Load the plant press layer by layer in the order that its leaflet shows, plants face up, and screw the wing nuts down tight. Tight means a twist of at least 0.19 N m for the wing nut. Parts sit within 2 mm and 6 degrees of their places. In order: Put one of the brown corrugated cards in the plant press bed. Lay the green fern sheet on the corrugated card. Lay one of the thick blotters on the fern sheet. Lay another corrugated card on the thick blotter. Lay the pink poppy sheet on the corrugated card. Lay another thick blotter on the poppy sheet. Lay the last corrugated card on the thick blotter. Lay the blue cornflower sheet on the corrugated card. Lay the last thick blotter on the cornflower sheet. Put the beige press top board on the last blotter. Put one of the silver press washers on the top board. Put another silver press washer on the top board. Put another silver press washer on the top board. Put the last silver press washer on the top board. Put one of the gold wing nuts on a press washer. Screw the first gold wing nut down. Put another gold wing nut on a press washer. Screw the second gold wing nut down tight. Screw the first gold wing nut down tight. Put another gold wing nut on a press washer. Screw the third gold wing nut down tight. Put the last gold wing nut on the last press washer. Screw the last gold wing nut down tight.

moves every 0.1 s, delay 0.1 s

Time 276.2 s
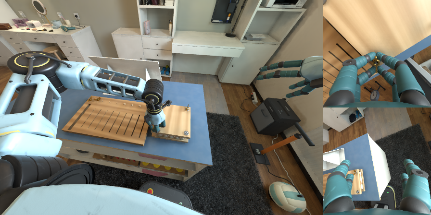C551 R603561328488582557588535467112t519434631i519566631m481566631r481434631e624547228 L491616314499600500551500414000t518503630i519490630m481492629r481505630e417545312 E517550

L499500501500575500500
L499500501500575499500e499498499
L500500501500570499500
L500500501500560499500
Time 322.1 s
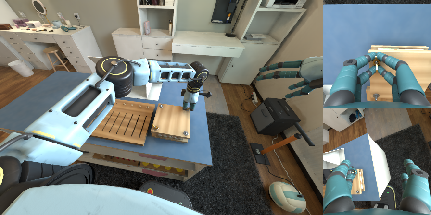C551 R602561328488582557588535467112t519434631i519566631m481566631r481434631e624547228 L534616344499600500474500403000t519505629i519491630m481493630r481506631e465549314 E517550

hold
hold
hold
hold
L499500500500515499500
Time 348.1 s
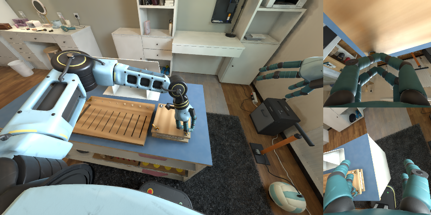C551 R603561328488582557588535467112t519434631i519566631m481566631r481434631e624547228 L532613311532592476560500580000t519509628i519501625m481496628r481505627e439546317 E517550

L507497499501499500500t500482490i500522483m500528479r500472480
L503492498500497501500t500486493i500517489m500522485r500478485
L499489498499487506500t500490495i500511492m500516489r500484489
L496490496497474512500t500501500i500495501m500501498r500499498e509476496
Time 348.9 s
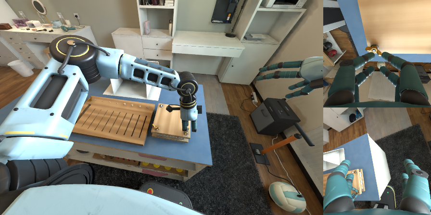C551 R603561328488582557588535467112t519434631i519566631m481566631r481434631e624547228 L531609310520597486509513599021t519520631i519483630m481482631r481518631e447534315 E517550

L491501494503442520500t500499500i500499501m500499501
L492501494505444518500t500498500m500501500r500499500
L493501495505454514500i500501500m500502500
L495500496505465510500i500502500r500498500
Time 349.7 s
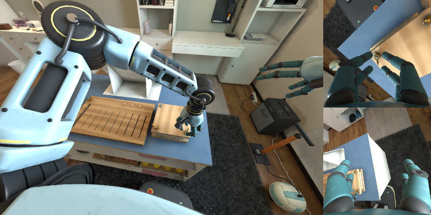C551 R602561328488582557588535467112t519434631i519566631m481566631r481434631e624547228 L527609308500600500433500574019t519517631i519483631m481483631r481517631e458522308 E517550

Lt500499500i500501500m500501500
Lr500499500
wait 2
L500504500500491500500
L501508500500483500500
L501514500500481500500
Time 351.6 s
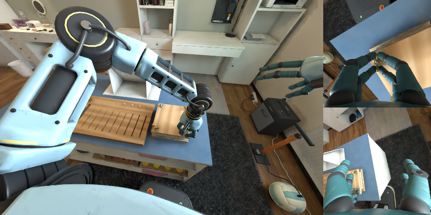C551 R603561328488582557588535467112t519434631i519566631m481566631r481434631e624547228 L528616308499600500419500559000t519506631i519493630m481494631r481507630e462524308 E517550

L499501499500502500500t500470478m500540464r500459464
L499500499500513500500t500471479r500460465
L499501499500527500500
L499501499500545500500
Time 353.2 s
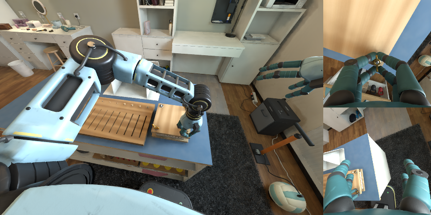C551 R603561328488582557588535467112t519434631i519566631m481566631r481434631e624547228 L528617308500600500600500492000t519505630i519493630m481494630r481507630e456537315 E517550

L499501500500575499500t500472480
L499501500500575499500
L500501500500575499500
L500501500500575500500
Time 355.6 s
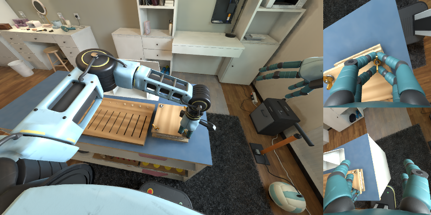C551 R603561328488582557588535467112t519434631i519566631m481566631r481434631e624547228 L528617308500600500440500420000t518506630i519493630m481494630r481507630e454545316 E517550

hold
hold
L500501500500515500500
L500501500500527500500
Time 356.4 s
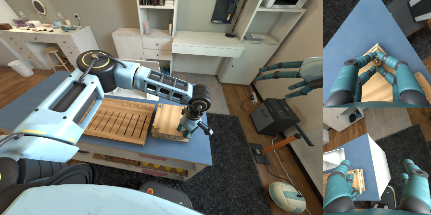C551 R603561328488582557588535467112t519434631i519566631m481566631r481434631e624547228 L528617308500600500420499439000t519506630i519493630m481494630r481507630e454546317 E517550

hold
hold
L500501499500515499500
L500501499500527499500
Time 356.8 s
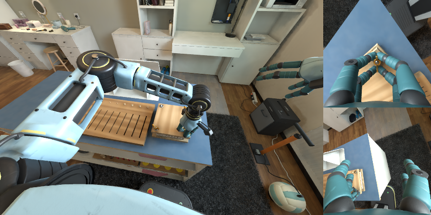C551 R603561328488582557588535467112t519434631i519566631m481566631r481434631e624547228 L528617308500600500419499442000t519506630i519493630m481494630r481507630e454546316 E517550

L500501499500527500500
L500501499500517500500
hold
hold
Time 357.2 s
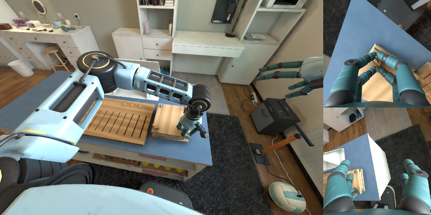C551 R603561328488582557588535467112t519434631i519566631m481566631r481434631e624547228 L528617308500600500408500462000t519506630i519493630m481494630r481507630e454546317 E517550

hold
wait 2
L500501499500509500500e501495499
L500501499500515500500t500479488i500534474m500532477r500466475
L500501499500515500500t500492497i500513494m500512494r500487494
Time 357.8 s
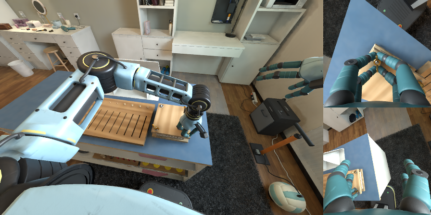C551 R603561328488582557588535467112t519434631i519566631m481566631r481434631e624547228 L528617308500600500406500466000t519506630i519493630m481494630r481507630e454546316 E517550

Lt500501500i500499500m500499500r500501500
Lt500503500i500497500m500497500r500503500
Lt500505499i500496499m500495500r500503499
L499501499500501500500t500508500i500493500m500491500r500506499
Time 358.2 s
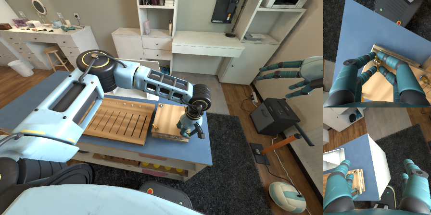C551 R603561328488582557588535467112t519434631i519566631m481566631r481434631e624547228 L528617308500600500403500476004t519509630i519489631m481492630r481512631e454545316 E517550

Lr500506499
Li500497501m500495501
L499500500500499500500r500501500
L499496500500495500500r500499501
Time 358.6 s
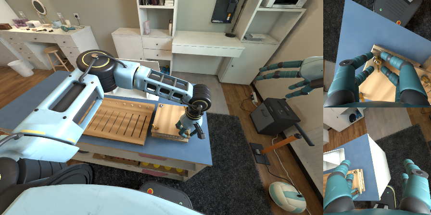C551 R603561328488582557588535467112t519434631i519566631m481566631r481434631e624547228 L528617308500600499403499477016t519516631i519484631m481485631r481517630e454545316 E517550

L499491500500490500500
L499487499500480500500
L498487499500469500500
L498491499500452500500
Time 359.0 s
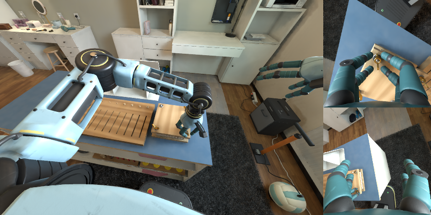C551 R603561328488582557588535467112t519434631i519566631m481566631r481434631e624547228 L528614308499600499407499464016t519516631i519484631m481484631r481516631e454544316 E517550

L499496499500438500500
L499500499500428500500e501490498
L499501500501424500500
L499500500501422500500
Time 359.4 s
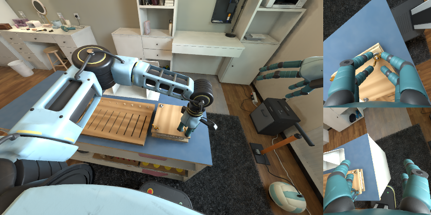C551 R603561328488582557588535467112t519434631i519566631m481566631r481434631e624547228 L528612308500600499449499414016t519516631i519484631m481484631r481516631e454541316 E517550

L499500499501422500500
L499500499500422499500
L499501499500422499500e501488497
L499501499500421499500
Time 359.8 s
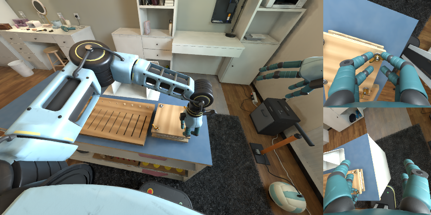C551 R603561328488582557588535467112t519434631i519566631m481566631r481434631e624547228 L528612308500600500533500406016t519516631i519484631m481484631r481516631e454539315 E517550

L498501499500421500500
L499501499500421500500
L499501500500424500500e504487495
L499504500500436500500
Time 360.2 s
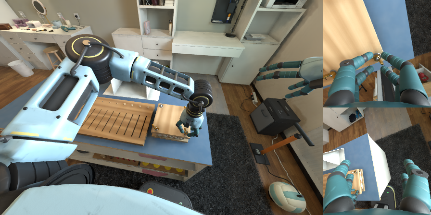C551 R603561328488582557588535467112t519434631i519566631m481566631r481434631e624547228 L528612308501600500597500475016t519516631i519484631m481484631r481516631e455535314 E517550

L499507500500451500500
L499511499500469500500
L499512499500482500500i500502499m500501499r500499499
L498511499500491500500t500495499i500509497m500509497r500491497
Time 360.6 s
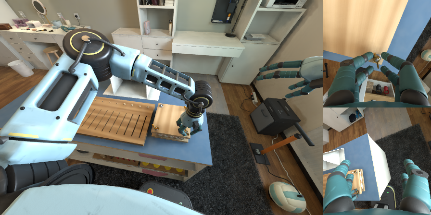C551 R603561328488582557588535467112t519434631i519566631m481566631r481434631e624547228 L528615308500600500598500520016t519516631i519484631m481484631r481516631e456534313 E517550

L498509499t500496500i500505500m500505500r500495500
Lt500496501i500504501
Lt500497501i500497501m500502501r500503501
Lt500496500m500504500
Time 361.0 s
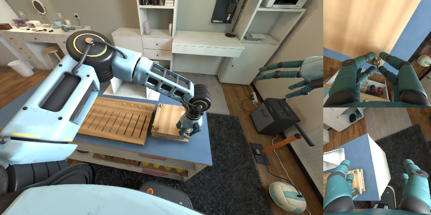C551 R603561328488582557588535467112t519434631i519566631m481566631r481434631e624547228 L528617308500600500597500524007t519511631i519488631m481490631r481512631e457535314 E517550

Lt500494500m500504500
Lt500495500m500504500
Lt500496498i500507497m500505498r500494498
Lt500487492i500525488m500521488r500477489
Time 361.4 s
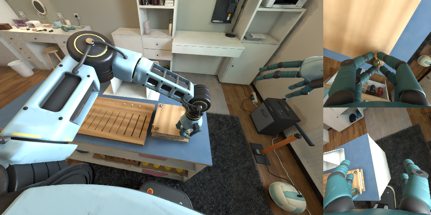C551 R603561328488582557588535467112t519434631i519566631m481566631r481434631e624547228 L528617308500600500597500523003t519506631i519487631m481493631r481513631e457535313 E517550

Lt500477484i500538475m500535473r500463476
Lt500473480i500540468m500539465r500461469
L499500500500501500500
L499499500500507500500m500538466
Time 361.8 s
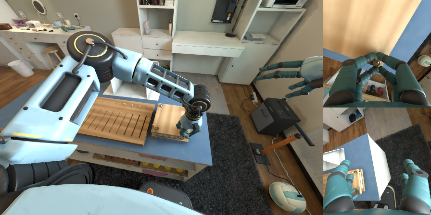C551 R603561328488582557588535467112t519434631i519566631m481566631r481434631e624547228 L528617308500600500597500523000t519504629i519491630m481495630r481509629e457535313 E517550

L499499500500512500500
L499499500501511500500t500475482
hold
hold
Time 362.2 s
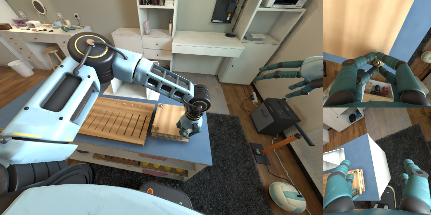C551 R603561328488582557588535467112t519434631i519566631m481566631r481434631e624547228 L528617308500600500599500514000t519504629i519491630m481496630r481509629e457535314 E517550

L499499500500502500500
hold
hold
hold
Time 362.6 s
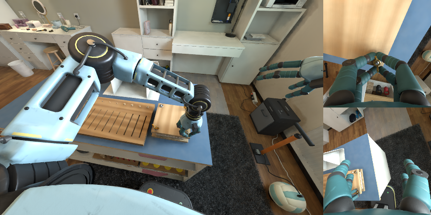C551 R603561328488582557588535467112t519434631i519566631m481566631r481434631e624547228 L528617308500600500599500512000t519504629i519491630m481496630r481509629e457535314 E517550

L499499499501507499500
L499499499501513499500
L499499500500514499500
L499499500500509500500
hold
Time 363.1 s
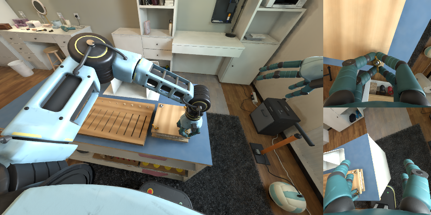C551 R603561328488582557588535467112t519434631i519566631m481566631r481434631e624547228 L528617308500600500600500500000t519504629i519491630m481496630r481509629e456536314 E517550

hold
hold
L499499499500508500500
L499499499500514500500t499476483r500462468
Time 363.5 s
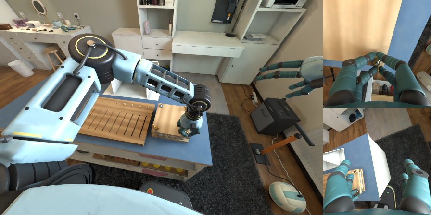C551 R603561328488582557588535467112t519434631i519566631m481566631r481434631e624547228 L528617308500600500600500496000t519504629i519491630m481496630r481509629e456536314 E517550

L499499499500514500500
hold
hold
hold
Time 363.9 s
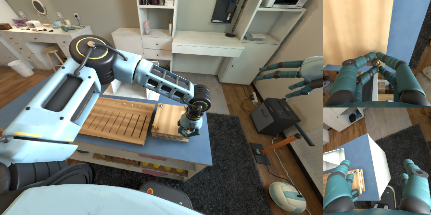C551 R603561328488582557588535467112t519434631i519566631m481566631r481434631e624547228 L528617308500600500599500487000t519504629i519491630m481496630r481509629e456537314 E517550

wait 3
L499498499
hold
hold
L499498499501508499500
L499498499501514499500
L499498499500514500500
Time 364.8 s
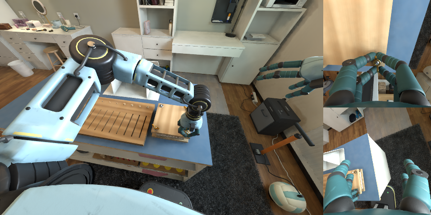C551 R603561328488582557588535467112t519434631i519566631m481566631r481434631e624547228 L528617308500600500599500484000t519504629i519491630m481496630r481509629e456537314 E517550

L499498499500509500500
hold
hold
hold
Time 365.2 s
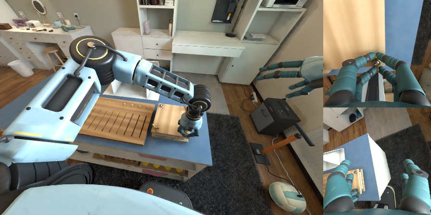C551 R603561328488582557588535467112t519434631i519566631m481566631r481434631e624547228 L528617308500600500597500474000t519504629i519491630m481496630r481509629e456537314 E517550

L499498499500508500500
L499498499500514500500
L499498499500515500500
Lt500477484i500540467r500461467
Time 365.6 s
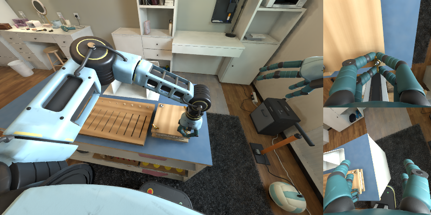C551 R603561328488582557588535467112t519434631i519566631m481566631r481434631e624547228 L528617308500600500594500465000t519504629i519490630m481496630r481509629e456538314 E517550

hold
hold
hold
L499498499501508499500
L499498499501514499500
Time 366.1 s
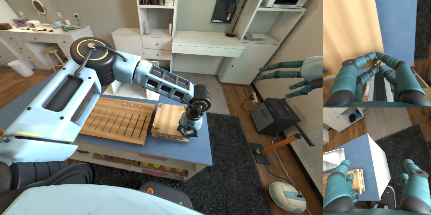C551 R603561328488582557588535467112t519434631i519566631m481566631r481434631e624547228 L528617308500600500592500461000t519504629i519491630m481496630r481509629e456538314 E517550

L499498499500514499500
L500499499500509500500
hold
hold
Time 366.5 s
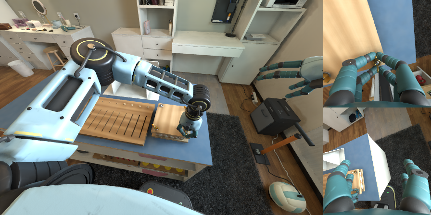C551 R603561328488582557588535467112t519434631i519566631m481566631r481434631e624547228 L528617308500600500587500450000t519504629i519491630m481496630r481509629e456538315 E517550

L499498499
hold
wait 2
L499498499500508499500e499495499
L499498499500514499500
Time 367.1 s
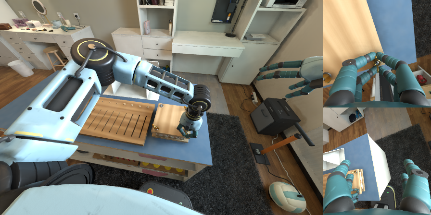C551 R603561328488582557588535467112t519434631i519566631m481566631r481434631e624547228 L528617308500600500586500449000t519504629i519491630m481496630r481509629e456538315 E517550

L499498499500514500500
hold
hold
L499499499501502499500t499477485r500461466
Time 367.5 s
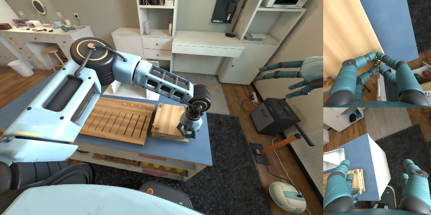C551 R603561328488582557588535467112t519434631i519566631m481566631r481434631e624547228 L528617308500600500580500440000t519504629i519491630m481496630r481509629e456538314 E517550

hold
hold
L499498499500501500500
hold
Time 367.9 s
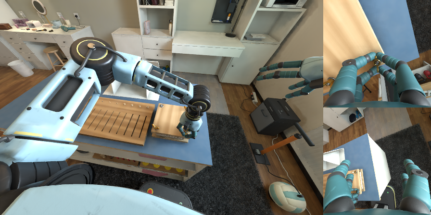C551 R603561328488582557588535467112t519434631i519566631m481566631r481434631e624547228 L528617308500600500579500439000t518504629i519491630m481496630r481509629e456538314 E517550

hold
hold
L499498499500507500500
L499498499500512500500
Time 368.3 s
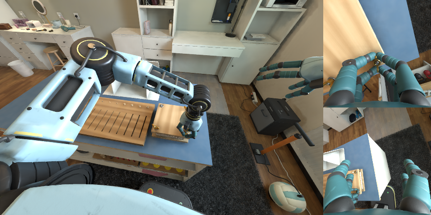C551 R603561328488582557588535467112t519434631i519566631m481566631r481434631e624547228 L528617308500600500579500438000t518504629i519491630m481496630r481509629e456538314 E517550

L499498499500512499500
Lt500478486i500540466m500537467r500460465
hold
L500499500501503500500i500541465m500535468r500459464
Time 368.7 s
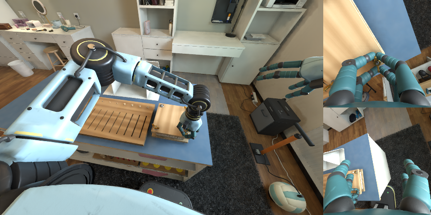C551 R603561328488582557588535467112t519434631i519566631m481566631r481434631e624547228 L528617308500600500573499432000t519503629i519490630m481497629r481511630e455539315 E517550

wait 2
L500498500
Lt500489494i500525486m500520487r500475486
L499499499500501500500t500499500i500499500m500500501r500500501
L499495499500500500500t500502500i500498500m500498500r500502500
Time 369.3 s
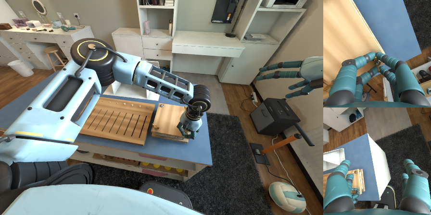C551 R603561328488582557588535467112t519434631i519566631m481566631r481434631e624547228 L528617308500600500573500432000t519504629i519489630m481497629r481511630e456538315 E517550

L498487499t500504500i500496500m500496500r500504500
L491479501500496500500t500500499i500501499m500500498r500500499
L480474506500489500500t500502499i500499499m500499499r500501499
L464473514500477500500t500507501i500498500m500493501r500502500
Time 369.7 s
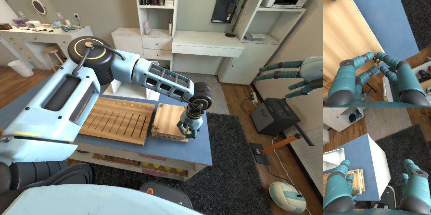C551 R602561328488582557588535467112t519434631i519566631m481566631r481434631e624547228 L527612308500600500575500433004t519506629i519486630m481494629r481514630e452536315 E517550

L447475521500466500500t500509502i500498501m500491502r500501501
L435478526500457500500r500501501
L428481529500453500500t500504501m500495501e430486487
L425486530499451501500
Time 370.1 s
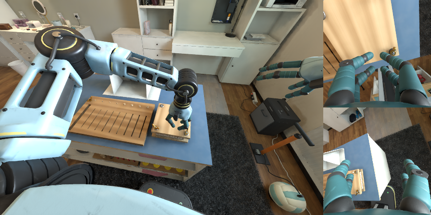C551 R602561328488582557588535467112t519434631i519566631m481566631r481434631e624547228 L511604315501600501593499464014t519514631i519484631m481486631r481516631e433531313 E517550

L425491531499450501500
L425496532499449501500
L425500533499449501500
L424503534499449501500e446511472
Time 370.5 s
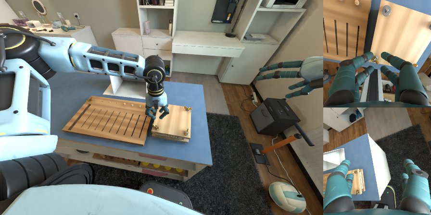C551 R603561328488582557588535467112t519434631i519566631m481566631r481434631e624547228 L488601325501600500598499519016t519516631i519484631m481485631r481516631e412532306 E517550

L424505534500449501500
L424506534500449502500
L424506534500449502500e462523473
L424506535500448502500
